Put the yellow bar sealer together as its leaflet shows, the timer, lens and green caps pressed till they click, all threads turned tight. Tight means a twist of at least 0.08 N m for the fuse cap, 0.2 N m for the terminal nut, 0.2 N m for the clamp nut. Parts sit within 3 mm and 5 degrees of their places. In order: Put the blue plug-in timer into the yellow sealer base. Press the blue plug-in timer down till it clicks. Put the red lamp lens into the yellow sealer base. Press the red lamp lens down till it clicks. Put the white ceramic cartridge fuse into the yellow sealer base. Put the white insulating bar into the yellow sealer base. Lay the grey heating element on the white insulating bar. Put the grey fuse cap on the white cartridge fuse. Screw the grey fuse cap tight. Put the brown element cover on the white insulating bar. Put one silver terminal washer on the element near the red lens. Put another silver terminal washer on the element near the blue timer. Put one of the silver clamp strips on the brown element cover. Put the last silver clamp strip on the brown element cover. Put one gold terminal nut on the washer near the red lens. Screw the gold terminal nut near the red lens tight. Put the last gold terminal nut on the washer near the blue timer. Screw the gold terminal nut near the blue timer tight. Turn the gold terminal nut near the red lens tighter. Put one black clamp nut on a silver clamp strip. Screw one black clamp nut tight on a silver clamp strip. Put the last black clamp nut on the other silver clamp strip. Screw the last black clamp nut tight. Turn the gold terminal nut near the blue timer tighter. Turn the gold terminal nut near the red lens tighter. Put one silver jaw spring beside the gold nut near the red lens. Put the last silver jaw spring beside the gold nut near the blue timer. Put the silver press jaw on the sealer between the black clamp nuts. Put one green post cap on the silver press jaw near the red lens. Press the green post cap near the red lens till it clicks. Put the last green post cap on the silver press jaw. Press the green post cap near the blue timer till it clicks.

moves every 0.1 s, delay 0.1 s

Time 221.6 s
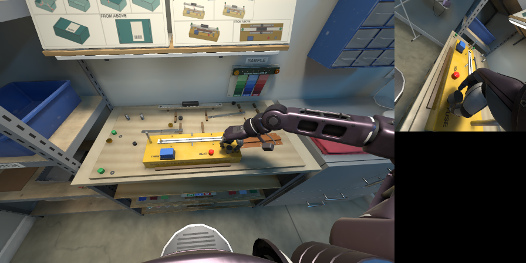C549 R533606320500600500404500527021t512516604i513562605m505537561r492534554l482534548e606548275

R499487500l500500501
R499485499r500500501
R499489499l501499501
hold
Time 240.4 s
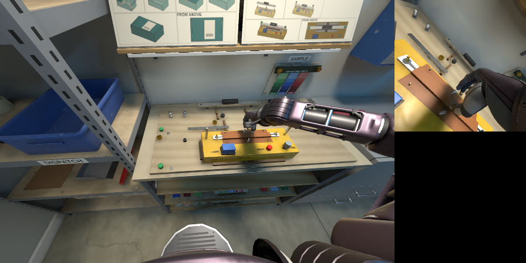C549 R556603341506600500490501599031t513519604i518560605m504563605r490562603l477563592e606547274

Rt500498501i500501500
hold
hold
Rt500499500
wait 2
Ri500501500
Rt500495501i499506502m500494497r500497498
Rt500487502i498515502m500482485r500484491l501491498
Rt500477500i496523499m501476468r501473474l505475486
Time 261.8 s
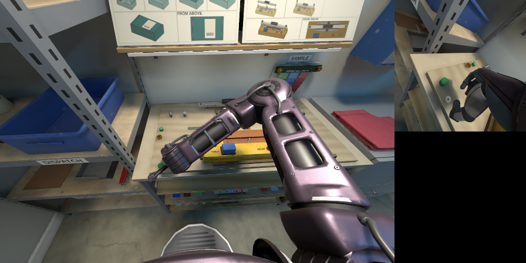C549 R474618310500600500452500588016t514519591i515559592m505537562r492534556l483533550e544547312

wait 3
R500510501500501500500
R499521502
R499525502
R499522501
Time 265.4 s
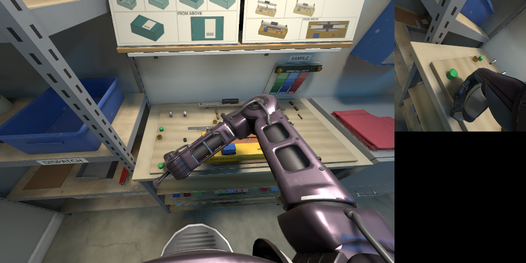C549 R474630311500600500453500588007t514522591i516546592m505537562r492534555l482533550e543557312

Ri501496498r500500497
Rm500500497l500500498
Rt499503499m500500497r500500498l500500498
hold
Rm500500497r500500498l500500498
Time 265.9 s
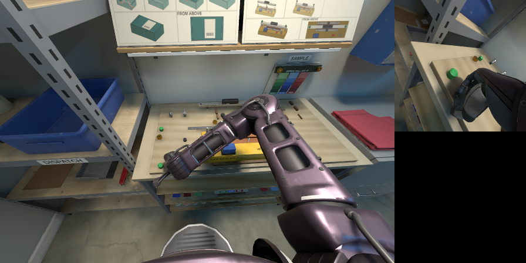C549 R474630311500600500453500588006t515523591i516547592m505537558r492534552l482533547e543557312

R499498500
R499494500m500500498r500500498l500501498
R499489501
R500483500
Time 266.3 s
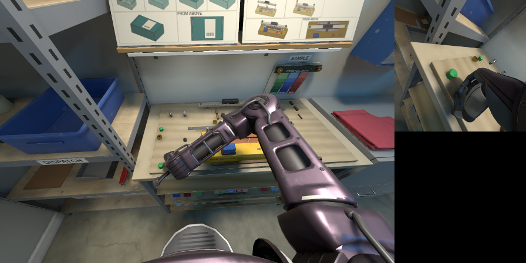C549 R474629311500600500453500588006t515524592i516547592m505537555r492534550l482534545e544556312

R504474502i501494497r499501499l500501499
R510466506e516470499
R522464513e529466496
R533465519e540466491
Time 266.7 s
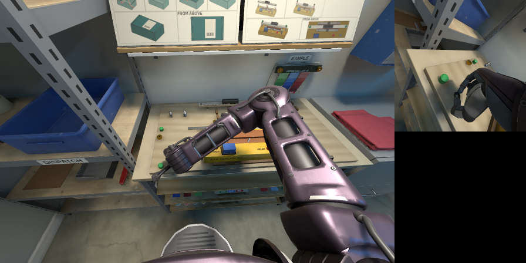C549 R477619313500600500453500588006t515524592i516547592m505537555r491534549l482535544e550546311

R540468523t500503497r500501499
R542469525
R541469525
R541469525e544477476
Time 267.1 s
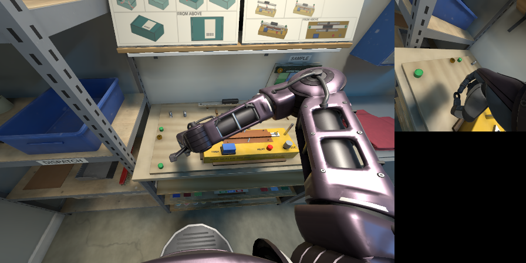C549 R493606322500600500453500588006t515524591i517547593m505537555r491535548l482535544e569535304

R542471524e542478473
R543474526e539483472
R542483525e534493475
R539493524e527500480
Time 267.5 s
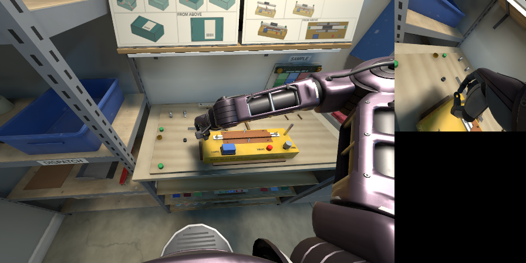C549 R510595332500600500453500588006t515524591i516547593m505537555r491535548l482535544e585529294

R531510519
R522525513
R513532508
R507529504
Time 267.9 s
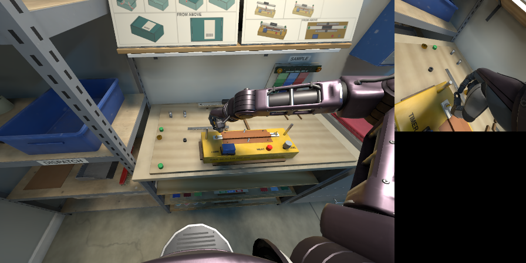C549 R522601339500600500453500588006t515524591i516547593m505537555r491535548l482535544e590535291

R502518501
hold
hold
hold
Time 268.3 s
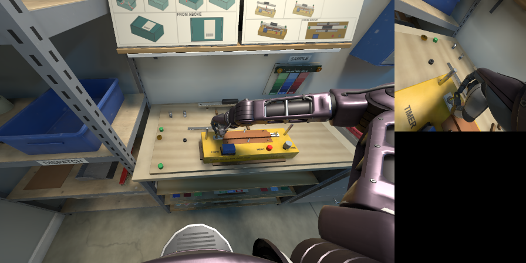C549 R523607340500600500453500588006t515524591i516547593m505537555r491535548l482535544e590538292

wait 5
R499501499
R499503499
R500505499
R500505499
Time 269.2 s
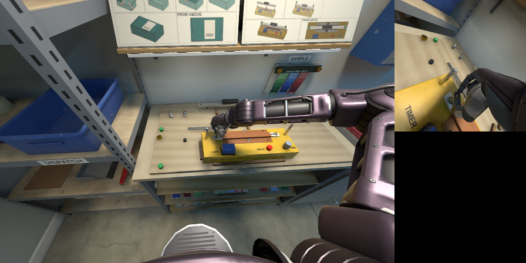C549 R523608340500600500453500588006t515524591i516547593m505537555r491535548l482535544e590538292

R500505499
R499504500
R499504500t500502498i500494496
R499503499
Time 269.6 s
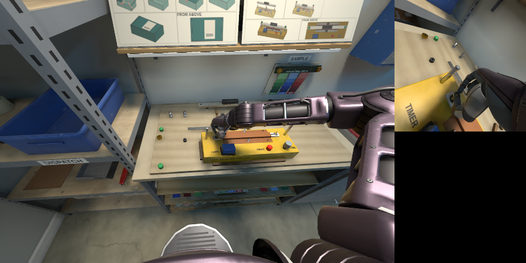C549 R523610340500600500453500588006t515524591i516547593m505537555r491535548l482535544e590540292

R499503499
R499503499
R499503499
R499503499
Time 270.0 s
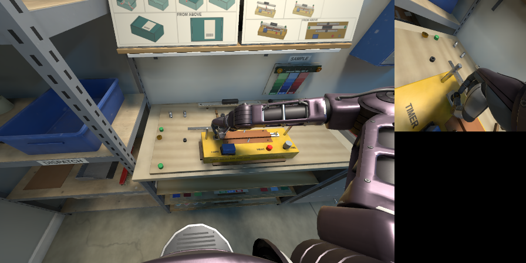C549 R523611340500600500453500588006t515524591i515547592m505537555r491535548l482535544e590541292

R499503499
R499503499
R499503499
R499503499
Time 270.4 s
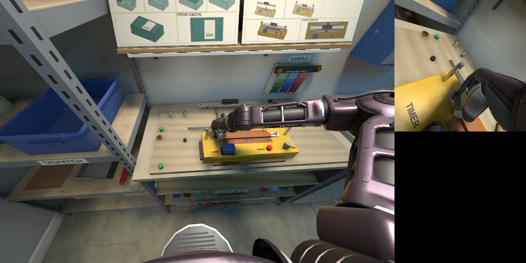C549 R523612340500600500453500588006t515524591i515547592m505537555r491535548l482535544e590542293

R499502499
hold
hold
Rt499502499i501495497
Rt500501499i501498499
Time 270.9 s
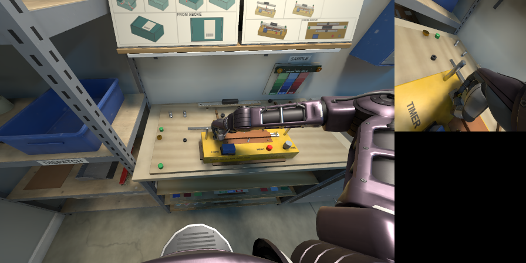C549 R523613340500600500453500588006t515524591i515547592m505537555r491535548l482535544e590542293

Rt500499500i500501500
Rt500496500i500504500
Rt500494500i499506500
Rt499496500i498510500m500500503r500499503l500500502
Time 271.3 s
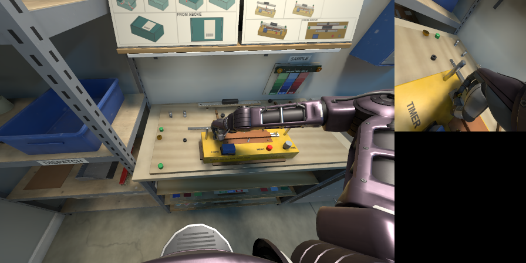C549 R523613340500600500453500588009t515522591i516549592m505537555r491535548l482535544e590542293

Rt499500499m500500505r500499504l500500503
Ri499505499m500500505r500499503l500499503
Rm500500505l501498504
R499498500t500501500r500500502
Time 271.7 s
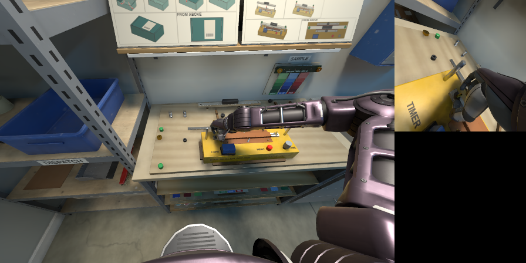C549 R523613340500600500453500588015t514520591i514558592m505537559r492534552l482534546e590542293

R499495499e498493500
R499492499l500500502e499491499
R499489499r500500502e500491498
R499487499e502493497
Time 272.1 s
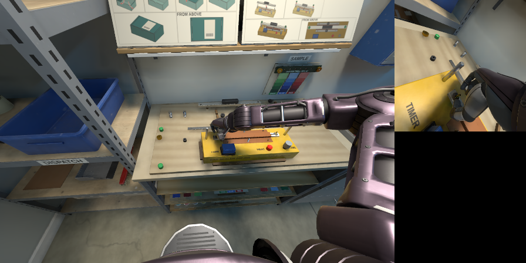C549 R523611340500600500453500588014t514520591i514558591m505537562r492534554l482533549e590539292

R500486499
R499489499
hold
hold
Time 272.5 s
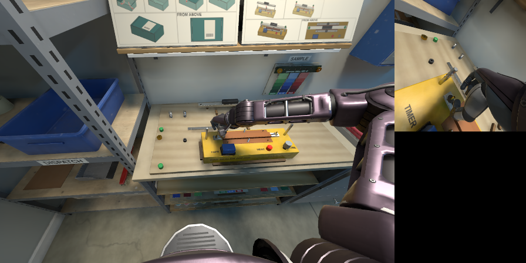C549 R523607340500600500453500588014t514521591i514558591m505537562r492534555l482533550e590537292

hold
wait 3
R498495505500503500500
R495493513500507500500
R492497523501512500500
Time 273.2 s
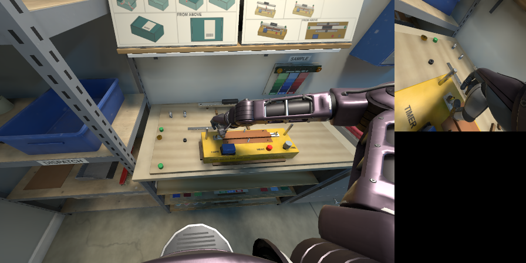C549 R523606341500600500455500589014t514521591i514558591m505537562r492534555l482533550e589537293

R490505529501515499500
R489511534500518499500
R489514536500519500500e469509521
R489517535501519500500e467510520
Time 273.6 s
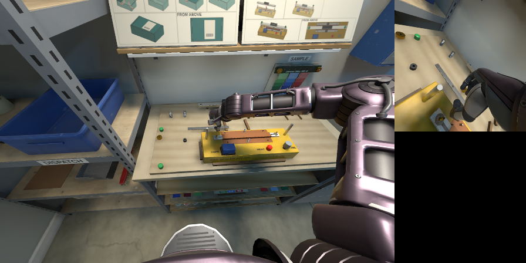C549 R520608353501600500475501597014t514521591i514558591m505537562r492534555l482533550e578539301

R490517532501517500500
R491518527501515500500
R493516520501511500500
R496511510501506500500
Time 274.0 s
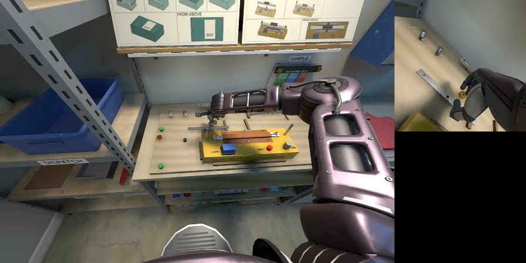C549 R516615365500600500497500600014t514521591i514558591m505537562r492534555l482533550e568545306

R498504503
hold
hold
hold
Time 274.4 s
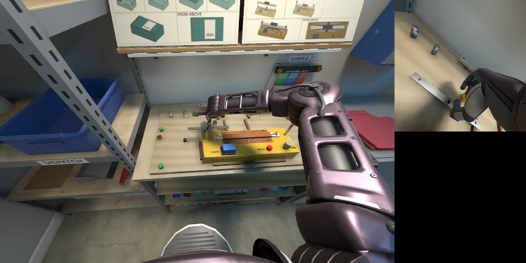C549 R516617367500600500500500600014t514521591i514558591m505537562r492534555l482533550e566546307

hold
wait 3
R500507499
R500514499
R500521498
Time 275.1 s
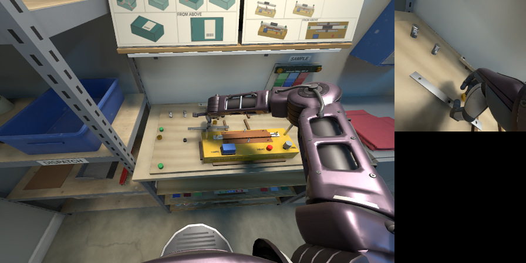C549 R516620367500600500500500600014t514521591i514558591m505537562r492534555l482533550e566547307

R500521498
R500519498500501499500
R499513499
R498509499500500500500
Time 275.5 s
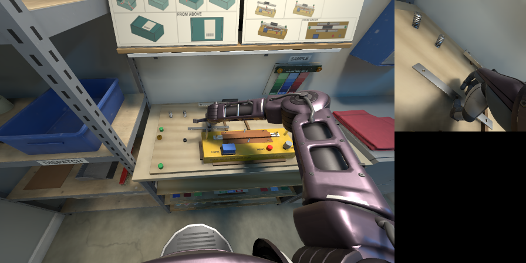C549 R516627367501600500501500600014t514521591i514558591m505537562r492534555l482533550e565552308

R499506499
hold
hold
hold
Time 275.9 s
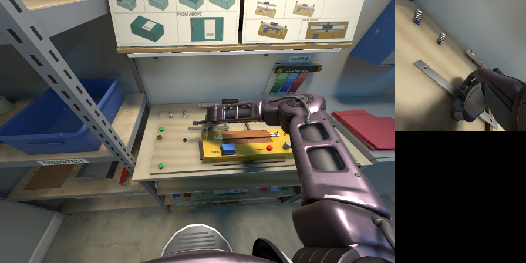C549 R516629367500600500500500600014t514521591i514558591m505537562r492534555l482533550e565554308

R498500499t500505500i500495500
hold
hold
R499499499i501495500
Rt500501500i500495500
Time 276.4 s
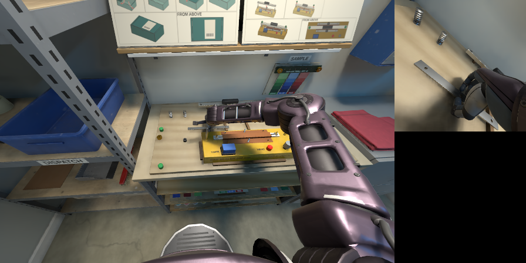C549 R516629367500600500500500600007t514525591i515553592m505537562r492534555l482533550e565554308

Rt500502500
Rt500501500i500501500
Rt500501499i500498499l500500499
Rt501502498i501496498m500500497r500500498l500500498
Rl501500498
Rt501504498i501495498r500500498l501500498
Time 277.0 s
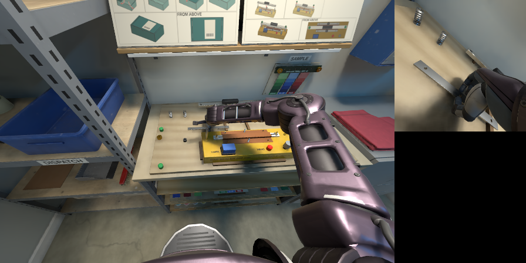C549 R516629367500600500500500600006t514526590i515550592m505537561r492534554l482533549e565554308

Rm500500497r500500498l501500498
Rr500500498
R499498499m500500497r500500498l500500498
R499494499m500500497r500500498l500500498e500493500
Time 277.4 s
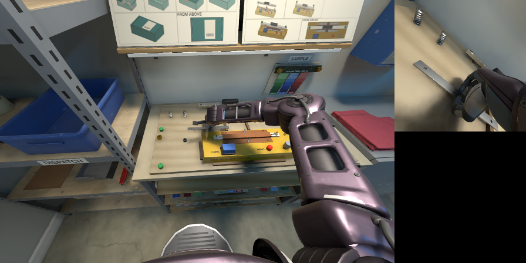C549 R516629367501600500500500600006t515525590i515550592m505537557r492534551l483533547e565554308

R499489499
R499484499
R503478496m500501499r500501498l500501499
R507470493
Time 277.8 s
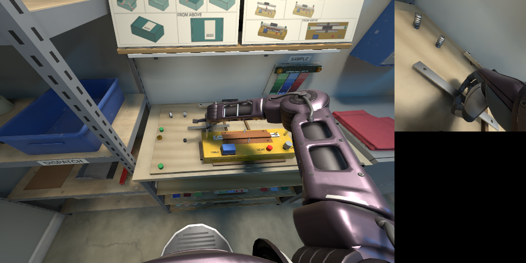C549 R516624366501600500500500600006t515525590i515550592m505537554r492534550l482533545e566550307

R517467485
R528469476500499500500e535475482
R538473468e545478474
R542475465499498500500
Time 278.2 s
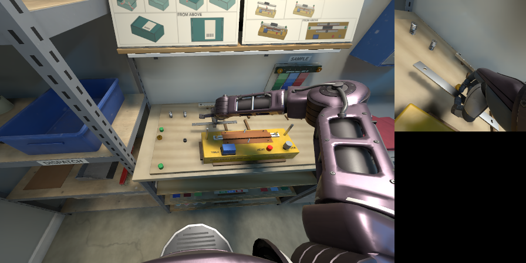C549 R526612358500600500500500600006t515525590i515550592m505538554r492535549l482534544e579541300

R543478464499498500500
R542481464
R543485464500498500500
R543490464
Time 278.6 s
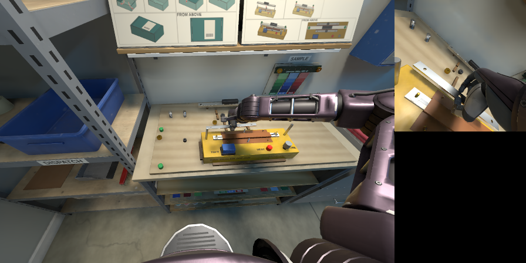C549 R542605345500600500497500600006t515525590i515550592m505538554r492535549l482534544e597539285

R540498467499498499500e538516453
R531505473e526516463
R519507483
R508504492
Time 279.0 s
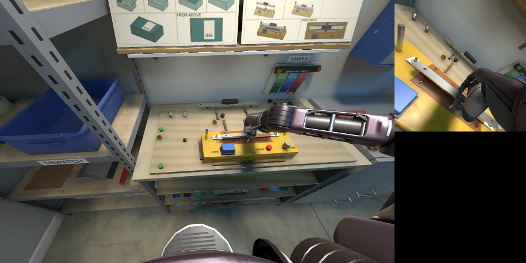C549 R555605334500600500495500600006t515525590i515550592m505538554r492535549l482534544e608543270

R502501498500500500500
R499500500
hold
hold
hold
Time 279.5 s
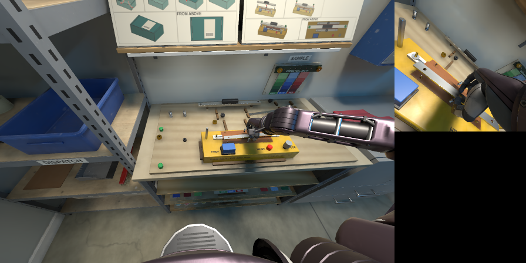C549 R556605334500600500495500600006t515525590i515550592m505538554r492535549l482534544e608544269

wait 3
R499503499
R499507499500499499500
R500509500
R500508500500499499500
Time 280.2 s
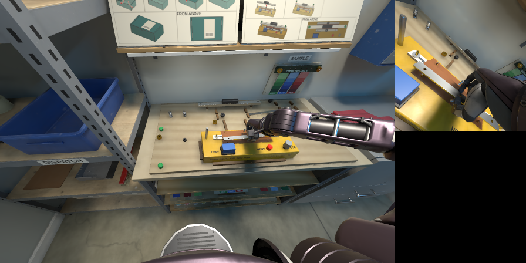C549 R556607334501600500495500600006t515525590i515550592m505538554r492535549l482534544e608544270

R500505500
hold
hold
hold
hold
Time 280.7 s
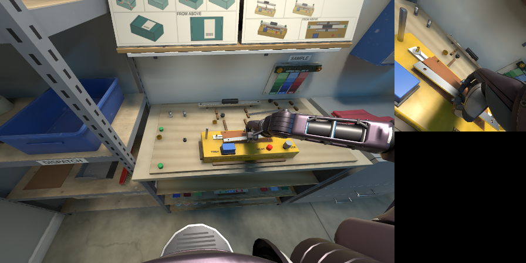C549 R556609334501600500494501600006t515525590i515550592m505538554r492535549l482534544e608545270

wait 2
R498500499500500499500
R498501499500500498500
R498502499
R498502499500501499500
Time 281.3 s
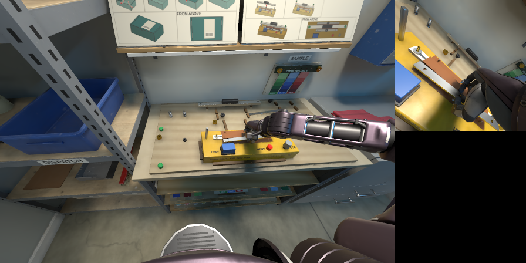C549 R556609334503600500494501600006t515525590i515550592m505538554r492535549l482534544e608545271

R499503499
R499503499
R499503499
R499503499
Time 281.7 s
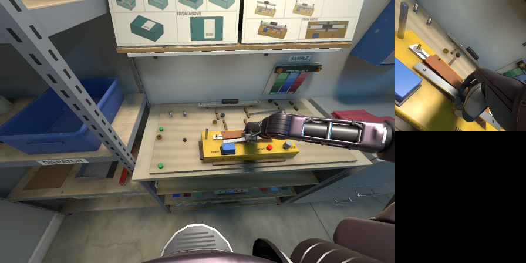C549 R556611334503600499495501600006t515525590i515550592m505538554r492535549l482534544e607545271

R499503499
R499503500e500506500
R499502500e501506499
R499502499
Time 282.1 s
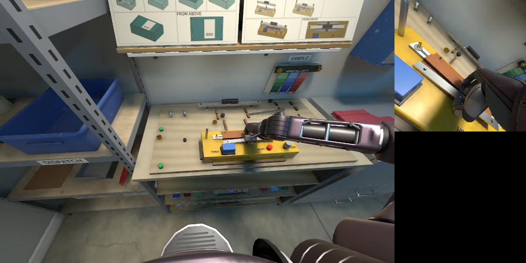C549 R556612334503600499495501600006t515525590i515550592m505538554r492535549l482534544e607547272

hold
hold
hold
Rt500504499i501495498r500501499l500501499
hold
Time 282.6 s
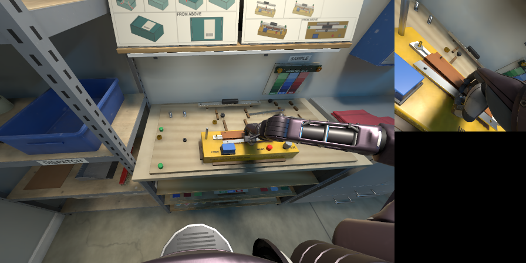C549 R556613334503600499495501600006t515525590i515550592m505538554r492535548l482534544e608547271

hold
Rt500502499i500498499
Rt500500499i500500499r500499501l500499501
Rt500498500i500503500
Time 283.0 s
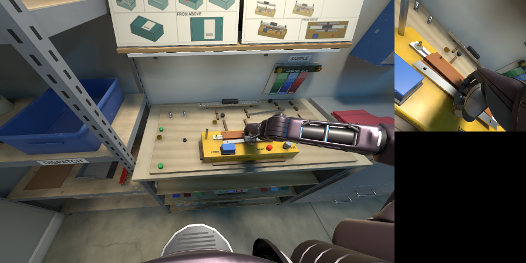C549 R556613334503600499495501600006t515525591i515550592m505538554r492535548l482535544e608547271

Rt500495501i500505500
Rt500497500i499506500m500499503r500500502l501499502
R499500500t500499500m500499505r500500503l501498502
Rm500499506l501498503
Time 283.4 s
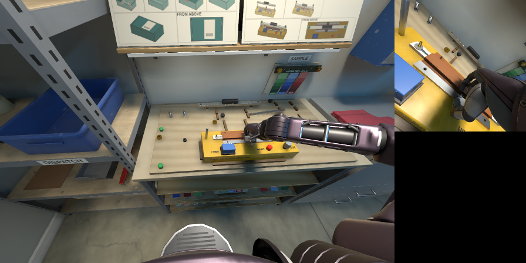C549 R556613334503600499495501600012t515522591i515555592m505537556r492535550l482533546e608547271

Rm500500505
R499499499r500500502
R499496499m500500502l500500501
R499493499
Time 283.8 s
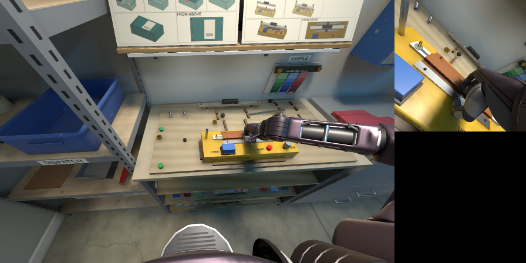C549 R556612333503600499495501600011t515523591i515556591m505537561r492534553l482532548e608547271

R499491500r500500502l500500501
R499489500
R499486499
R499487499r500500501l500501501
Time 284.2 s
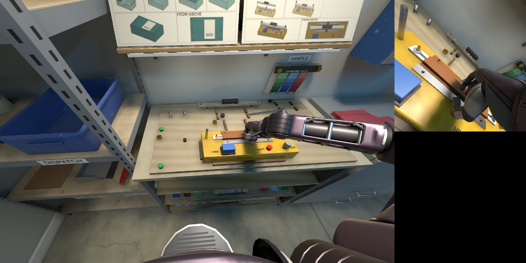C549 R556608333503600499495501600011t515523591i515556591m505536562r492534554l482532549e608546270

R499492499
hold
hold
hold
hold
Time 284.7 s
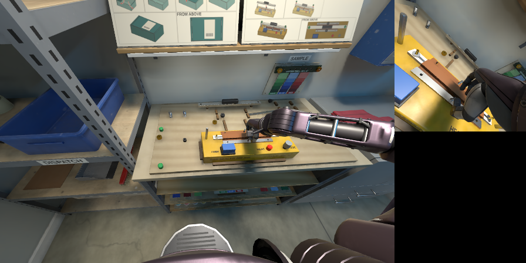C549 R556606333503600500495501600011t515523591i515556591m505536562r492534555l482533550e608546270

hold
hold
R499495500501500501500
R499491500501500503500
R499491499
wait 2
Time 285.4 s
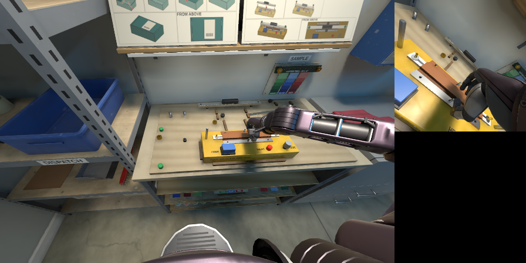C549 R556604333500600500495500600011t515523591i515556591m505536562r492534555l482533550e609545268

R499500500
hold
hold
B501499500
B504492500
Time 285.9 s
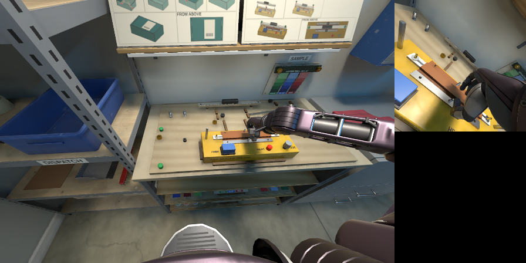C549 R556604334501600500495500600011t515523591i515556591m505536562r492534555l482533550e609545269

B512480499
B520466498
B526456498
B528451498
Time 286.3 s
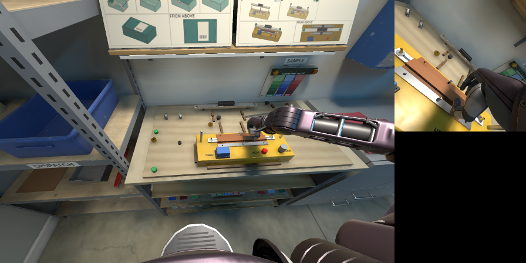C549 R557604334501600501495499600011t515523591i515556591m505536562r492534555l482533550e610545269

B527453498
B524460498
B517471499
B508486499
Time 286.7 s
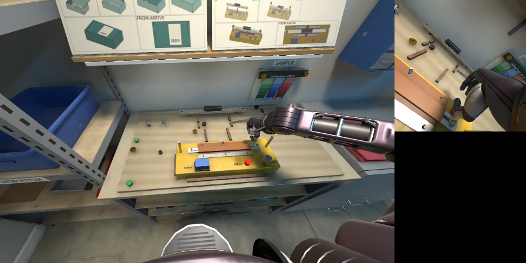C549 R555604333500600500495500600011t515523591i515556591m505536562r492534555l482533550e607545268

hold
hold
hold
hold
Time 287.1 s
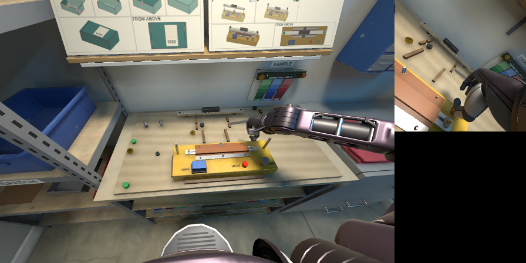C549 R556603334501600501495499600011t515523591i515556591m505536562r492534555l482533550e610545269

hold
hold
hold
hold
